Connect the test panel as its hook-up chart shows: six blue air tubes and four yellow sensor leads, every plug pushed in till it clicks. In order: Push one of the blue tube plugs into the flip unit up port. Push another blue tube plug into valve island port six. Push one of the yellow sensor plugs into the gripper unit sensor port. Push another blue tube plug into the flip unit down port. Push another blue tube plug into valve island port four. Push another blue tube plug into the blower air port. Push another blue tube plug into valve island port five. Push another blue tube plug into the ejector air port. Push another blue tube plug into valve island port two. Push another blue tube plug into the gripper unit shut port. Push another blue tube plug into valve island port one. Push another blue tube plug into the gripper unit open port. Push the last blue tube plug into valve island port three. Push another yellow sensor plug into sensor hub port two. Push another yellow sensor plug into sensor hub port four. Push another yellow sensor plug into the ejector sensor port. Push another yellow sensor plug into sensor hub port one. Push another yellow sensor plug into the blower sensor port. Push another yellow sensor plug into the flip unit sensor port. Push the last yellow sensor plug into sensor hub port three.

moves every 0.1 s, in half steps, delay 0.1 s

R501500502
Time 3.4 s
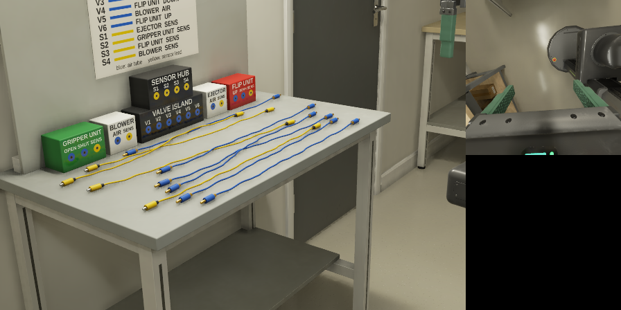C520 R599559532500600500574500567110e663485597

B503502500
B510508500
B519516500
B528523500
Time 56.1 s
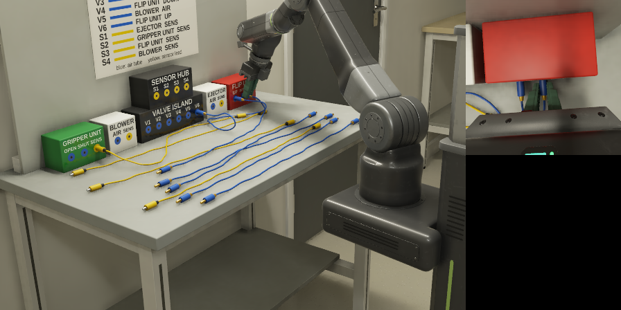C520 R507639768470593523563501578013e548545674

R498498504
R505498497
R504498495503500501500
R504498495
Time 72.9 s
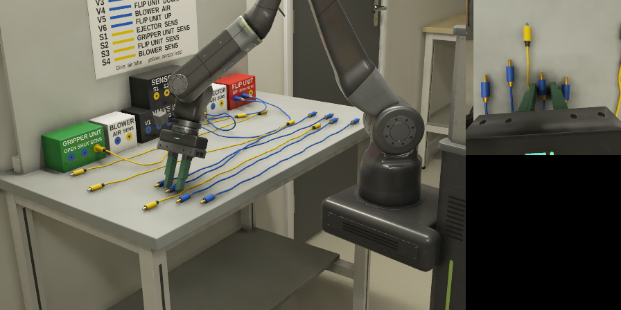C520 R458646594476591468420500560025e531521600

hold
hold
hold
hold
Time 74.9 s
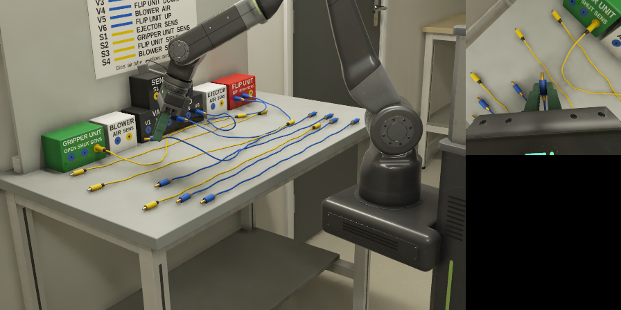C520 R446624623460591494484500599012e542515604

R481500552500536500500
R482502554501536502500
R479506553503538501500
R478508551503538501500
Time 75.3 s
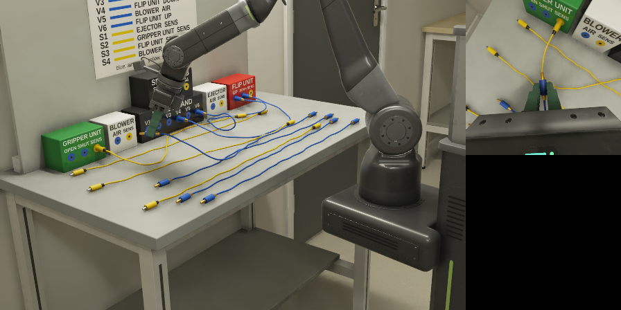C520 R442625634460591505512500599012e537518606

R479512549500538500500
R478516547500538500500
R478524542500538500500
R476530534501538502500
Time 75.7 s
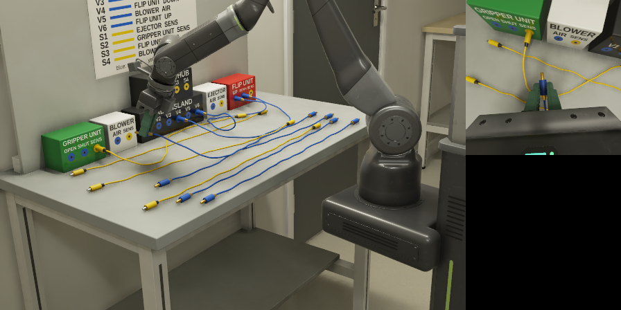C520 R436629644463592516539500592012e530522608

R472538532501536502500
R464542534501532502500
R462536538501524502500
R464520534500512500500
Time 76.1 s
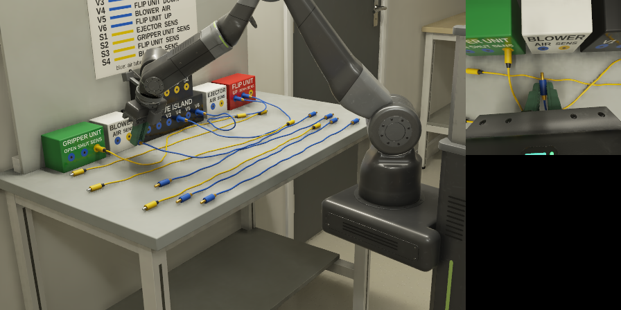C520 R429637652468591525561500579012e520529610

R476506523
R490500510
hold
R503498498501500502500
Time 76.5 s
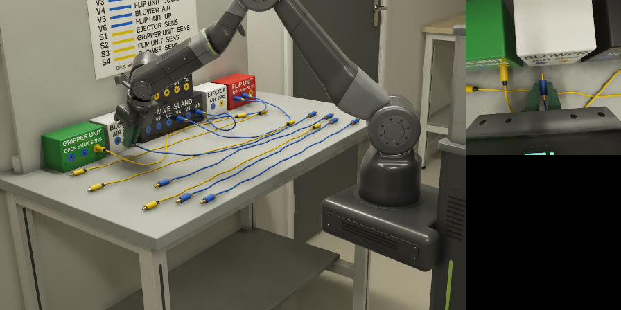C520 R424639656469592526564500577012e514535613

hold
hold
hold
R494496510499500498500
R485494518496500498500
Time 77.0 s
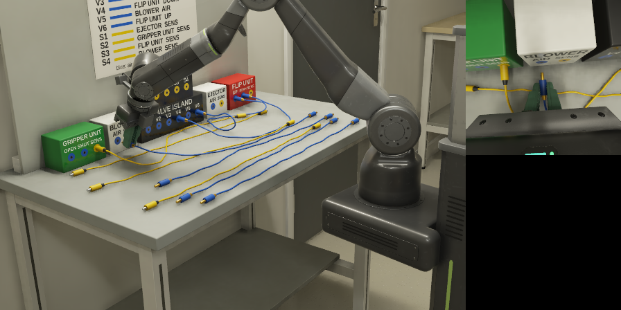C520 R424639656469591526564500577012e514535613

R481496520496500498500
R484496516
R485498513
R484496516
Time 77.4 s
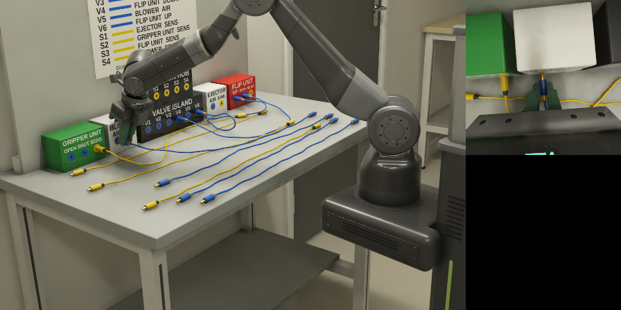C520 R420639659470592524564500577012e511538615

R480496518
R480498518
R484498516
R488496511
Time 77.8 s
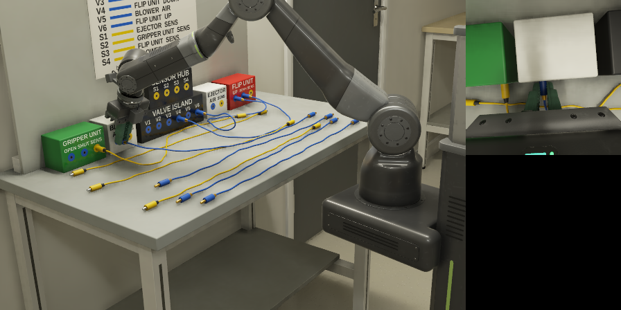C520 R418639661472593524564500577012e509540616

R496496505
R503496498
hold
R504496500
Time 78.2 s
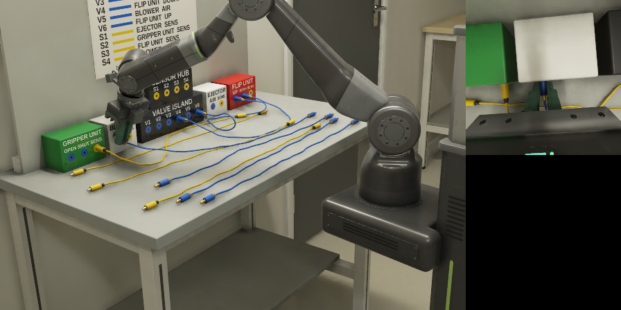C520 R418639661471593524564500577012e509540616

hold
hold
R504496500501500502514
hold
hold
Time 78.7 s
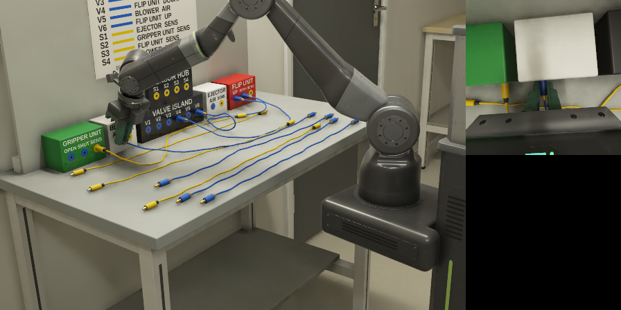C520 R418639661470592524564500577012e510539616

hold
hold
hold
R509492495
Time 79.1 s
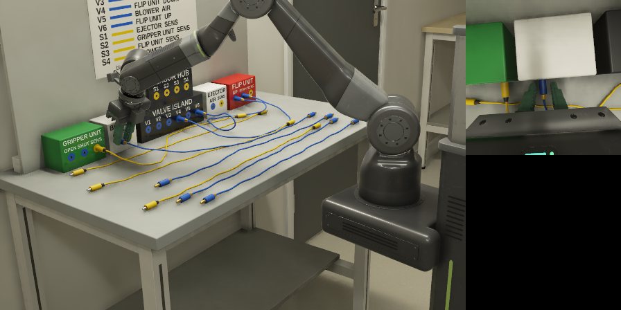C520 R418639661470592525564500577026e510539616

R520478486
R541458479500502500500
R563442473500504500500
R583440480500510500500
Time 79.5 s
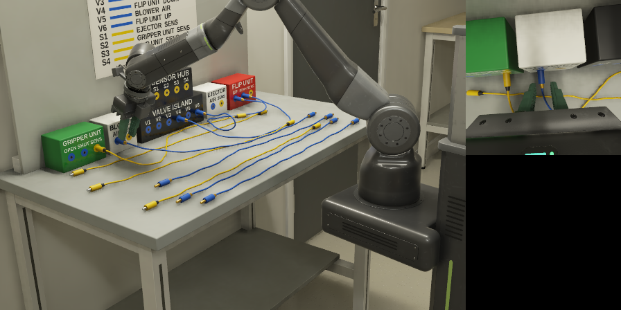C520 R424633658470592525564500577026e514534614

R596448494500518500500
R600460515500526500500
R602474530500532500500
R602486541499534498500
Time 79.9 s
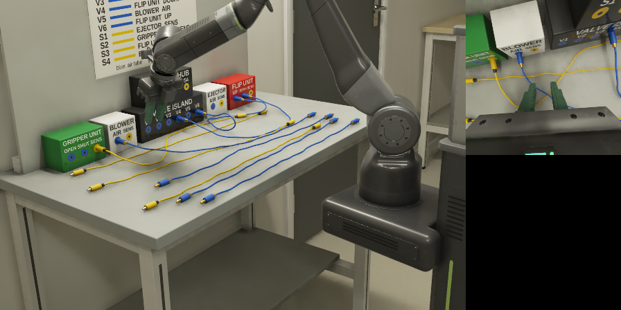C520 R444623658473592529575501566026e530522611

R600494551501534497500
R600496556502534499500
R598498555500534500500
R598498555500534500500
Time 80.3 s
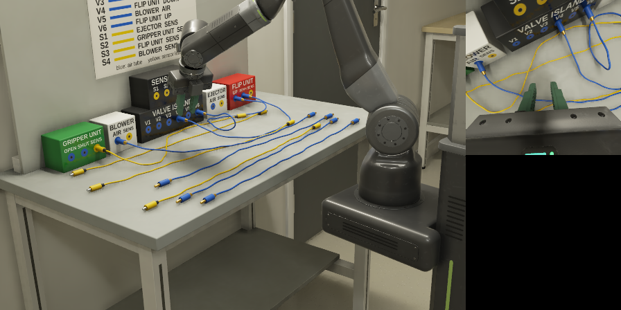C520 R465622669482592535589500545026e541516613

R598498555502534499500
R598498555502534499500
R598500555502534499500
R598498555500534500500
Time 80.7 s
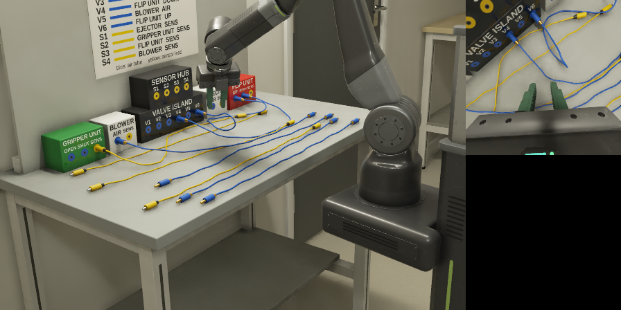C520 R486622681491592539598500522026e550513616

R598498555500534500500
R598498555502534499500
R598498555502534499500
R597500553502534499500
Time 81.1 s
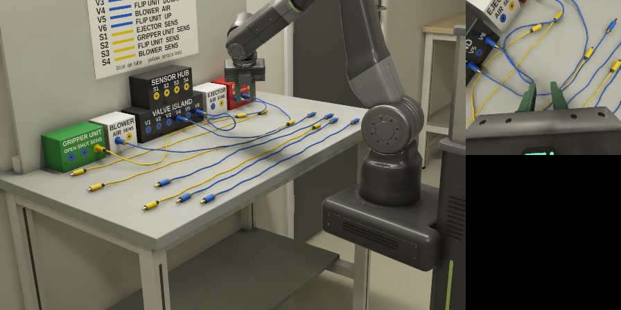C520 R507622693501592540600500496026e556511619

R597500553502534499500
R597498553502534499500
R598498555502534499500
R596498556502532499500
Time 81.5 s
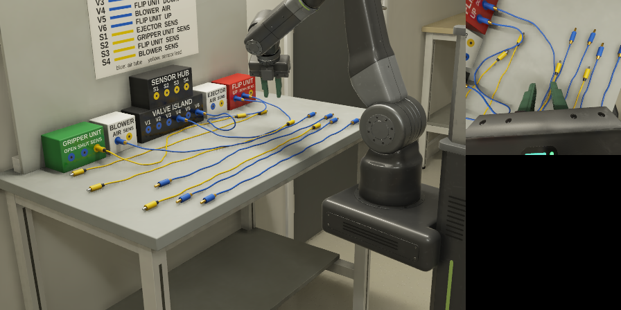C520 R527622705511592539596500471026e561511623

R596500556500532500500
R594504557500534500500
R591512559501534497500
R576530561501528497500
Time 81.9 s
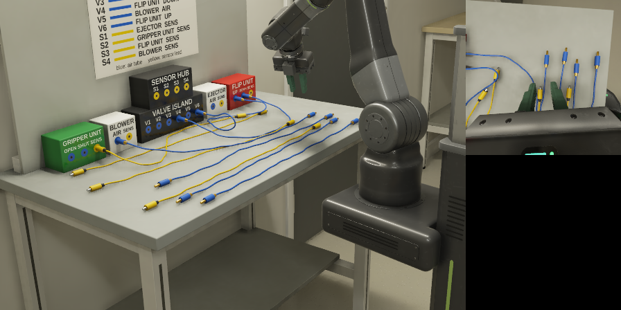C520 R548623718520592534586501449026e565512630

R555550561502520499500
R529560550502512499500
R504552532
R493534516
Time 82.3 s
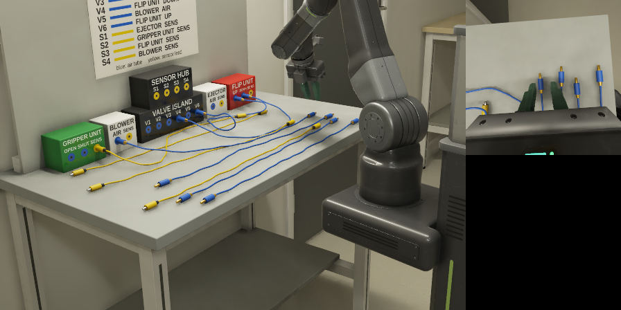C520 R558633729525592531578500438026e563518644

R496514505
hold
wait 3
R498500497
hold
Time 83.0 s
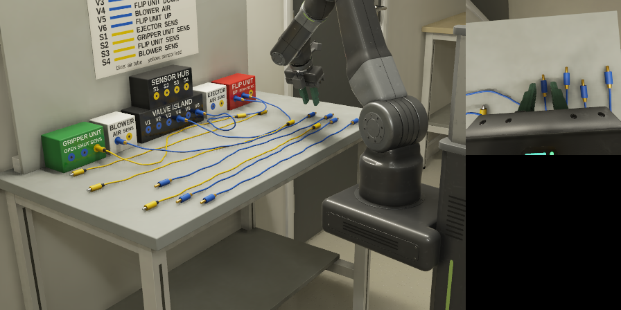C520 R557636731525591532578500438026e561520648

R499498498
hold
hold
R501518497
R502536496
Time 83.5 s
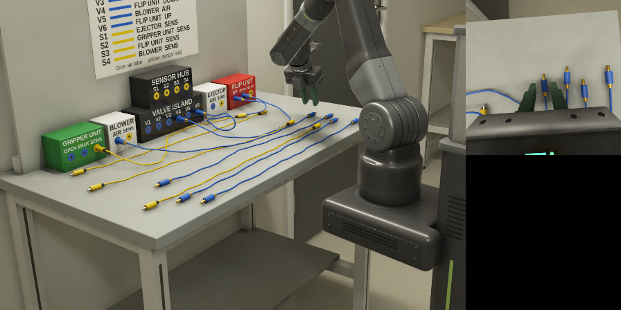C520 R556637731525591532578500438026e561520648

R502542496
R501536497
R499524498
R501512497
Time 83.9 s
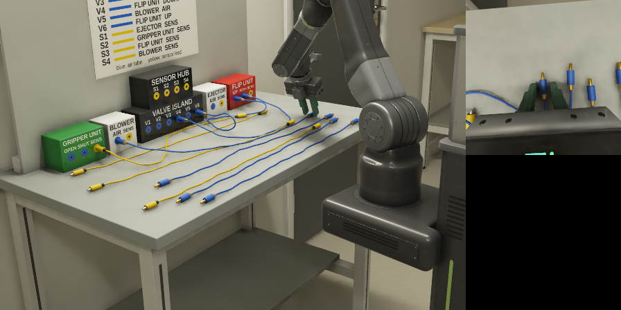C520 R556645730525591532578500438026e559523653

R501504497
hold
hold
R502498499500500500474
hold
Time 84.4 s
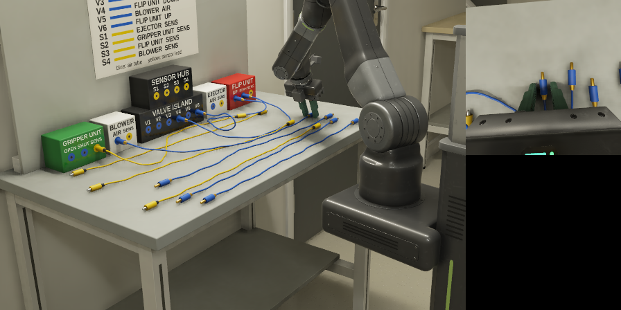C520 R556646730525591532578500438026e558524654

hold
hold
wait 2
R499488498
R498468497
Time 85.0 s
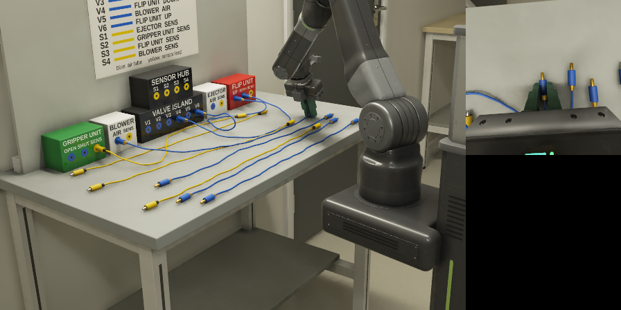C520 R557646731525591532578500438013e558524654

R489444493500498500500
R477422488500490500500
R462422482500480500500
R449436476500470500500
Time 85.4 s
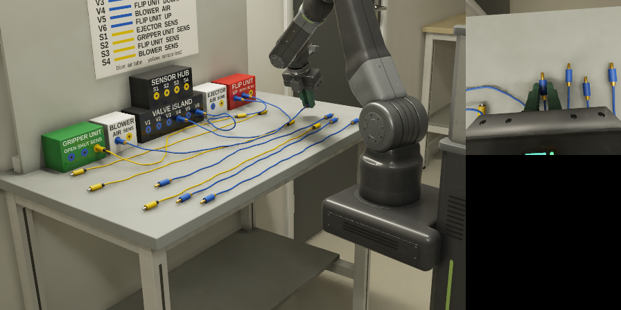C520 R554636730524591533580500441013e560519647

R440456474500464500500
R436470472500464500500
R433482471500464500500
R432492469500462500500
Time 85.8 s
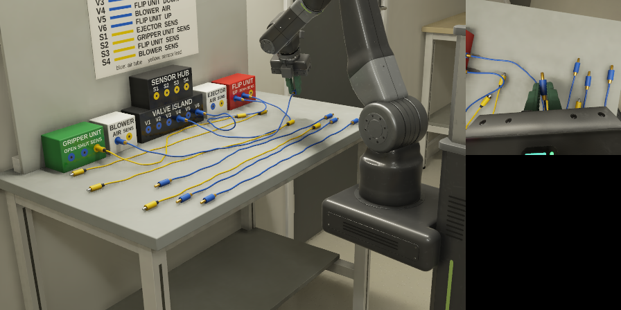C520 R542625724516591538592500462013e561515637

R429496469500462500500
R429498469498462501500
R430500470499462503500
R432500469501464502500
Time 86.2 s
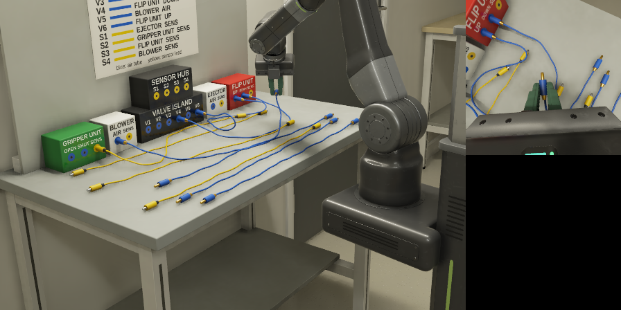C520 R526624718505591541599499489013e559514632

R432498469500464500500
R429498469500462500500
R430498470498462501500
R432500469498462501500
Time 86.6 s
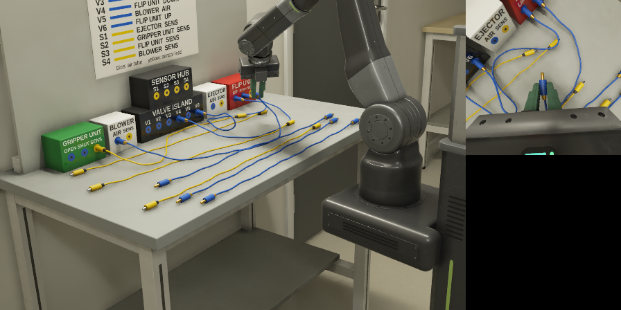C520 R511624712494591541599499517013e556514629

R430500470500464500500
R429502471501464502500
R430506473499462503500
R432512477498462501500
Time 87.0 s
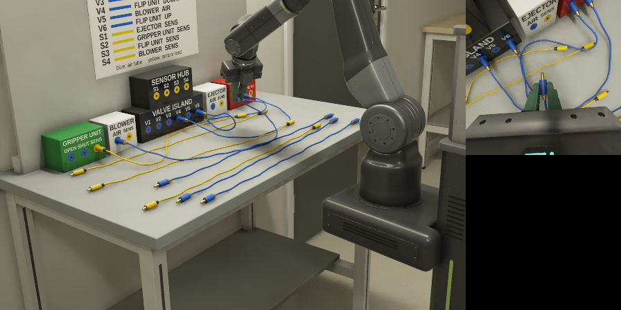C520 R496625705483591537590499543013e552515628

R434522485500462500500
R439534498500462500500
R443544514500466500500
R446552531500472500500
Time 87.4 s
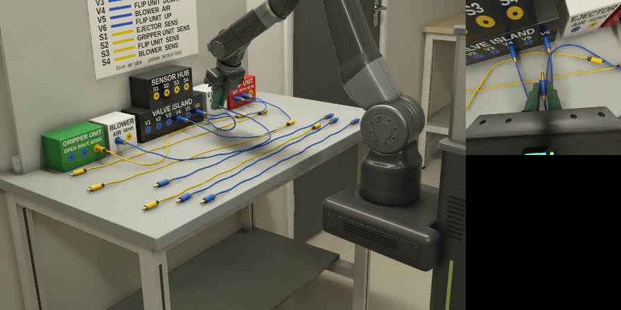C520 R482630702473591531574500567013e545518630

R452546537501480502500
R461526533
R476506523
hold
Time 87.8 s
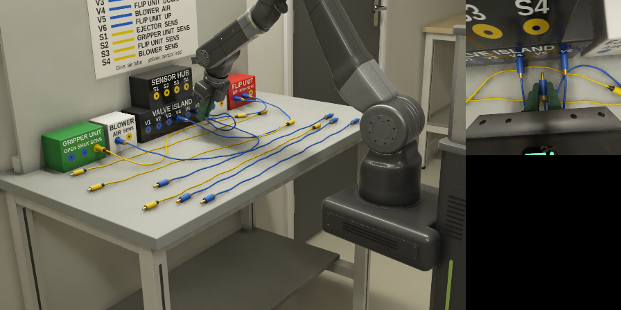C520 R471639709469591526564500577013e535527639

hold
R502498499
hold
R497500502
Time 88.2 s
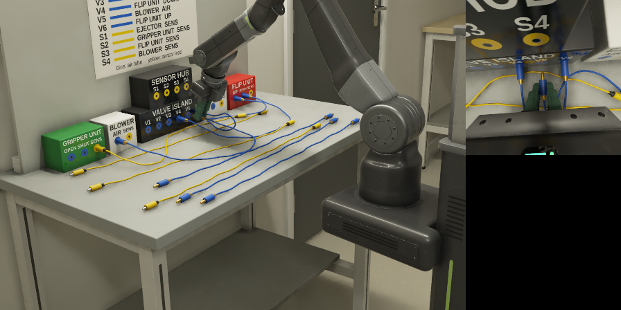C520 R469639711468591527564500577013e534527640

R490500510497498499500
R484498516
R482498517
R483498514
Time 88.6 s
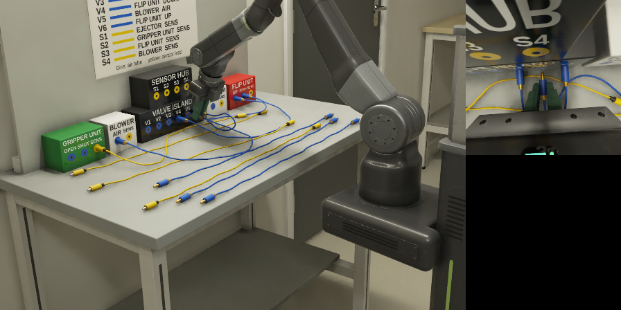C520 R467639713469592525563500578013e533529641

R485498513
R479498516
R479498516
R479498516
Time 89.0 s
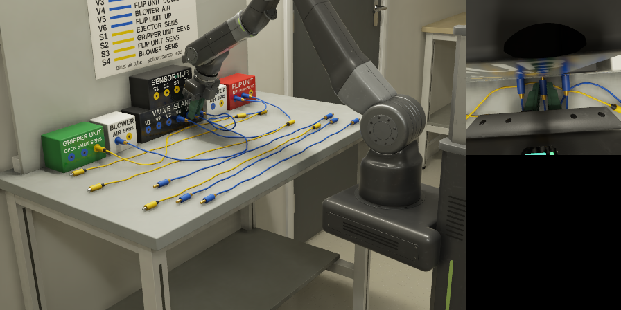C520 R464639715470592524563500578013e531532643

hold
R491498508
R500498500
R503498498
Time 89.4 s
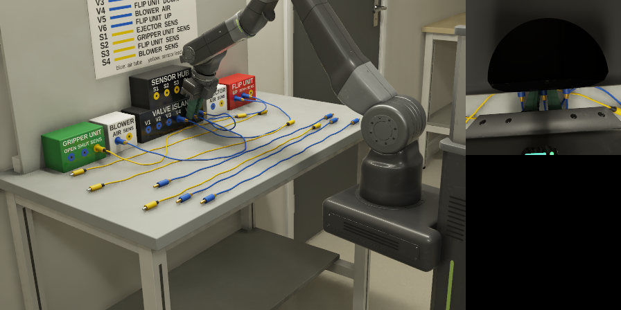C520 R463639716470592524563500577013e530533644

R502498496
hold
hold
R503498498500500500513
hold
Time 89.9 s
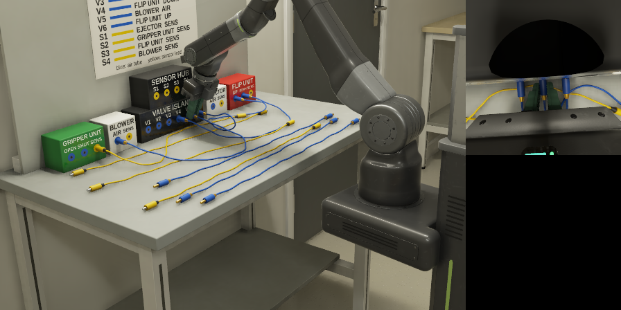C520 R463639716469592525563500577013e531532643

hold
hold
hold
hold
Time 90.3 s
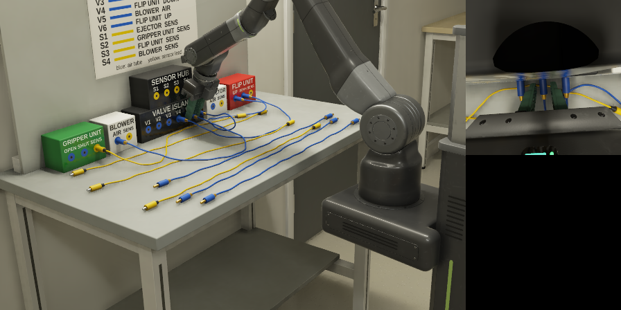C520 R464639716469592525563500577026e531532643

R506490494
R517478486
R537462477
R558450469500506500500
R570446470500516500500
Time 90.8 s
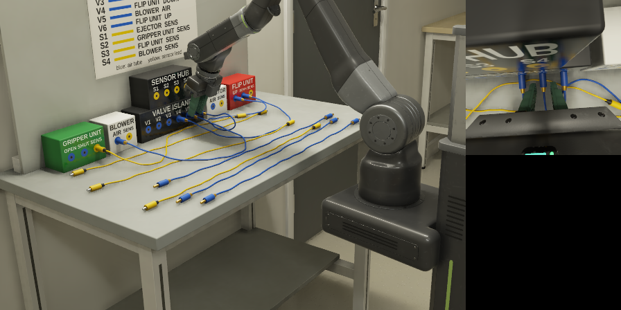C520 R467635713469592525563500577026e535528640

R575452474500526500500
R575462483500534500500
R576472489500536500500
R578480495500536500500
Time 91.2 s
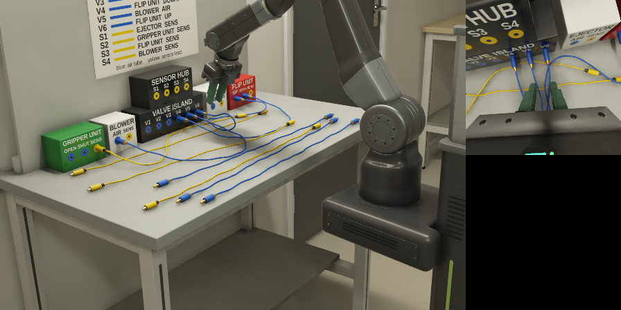C520 R483625708473591530576500565026e547518632

R579486501500536500500
R579490506501538497500
R578496508501538497500
R579498510500536500500
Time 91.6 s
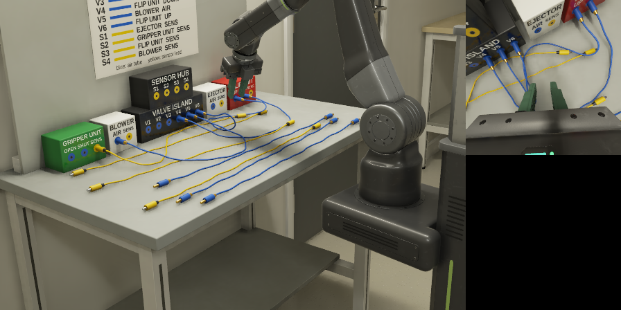C520 R499622708483591537591500542026e555514628

R580498512500536500500
R580498512500536500500
R579500510500536500500
R579498510502536499500
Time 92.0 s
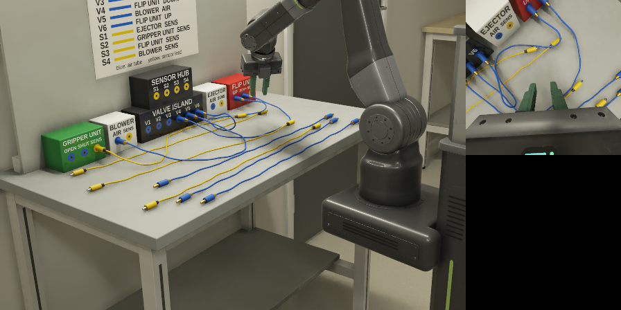C520 R516622711493592540599500516026e560512627

R578498511502536499500
R578500511500538500500
R579500513500538500500
R579498510500536500500
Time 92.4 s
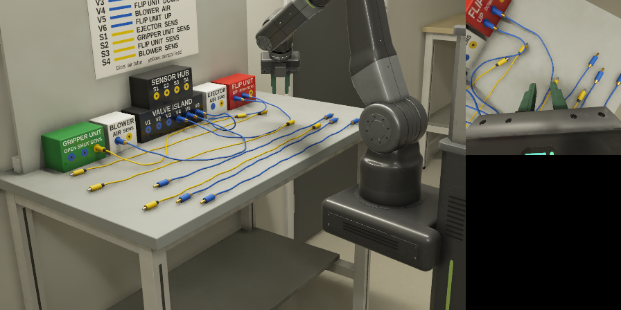C520 R533622713504591540599501489026e565511627

R579498510501536497500
R579500510501536497500
R578504511500536500500
R577506514500536500500
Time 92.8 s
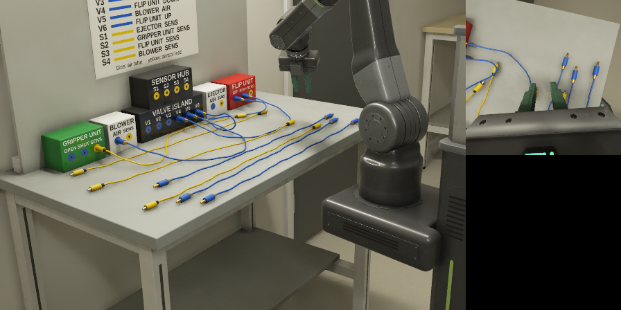C520 R550622716515591538593500462026e568511628

R574514518502536499500
R566530523502534499500
R551550526500530500500
R531558526499520498500
